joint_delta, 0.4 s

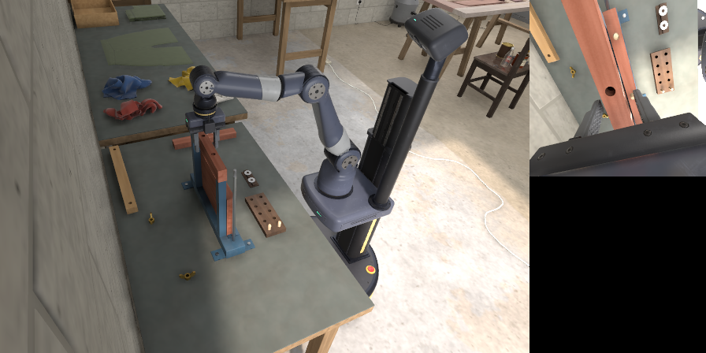R joints 5 36 41 0 102 85, 584 -46 1088, 0 -1 -100, -100 -1 0, 52. Torso joints 400. Base. Camera 841 846 1789, -35 -66 -67, -91 41 7

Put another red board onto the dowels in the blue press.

R499501500500500501448 B500500500
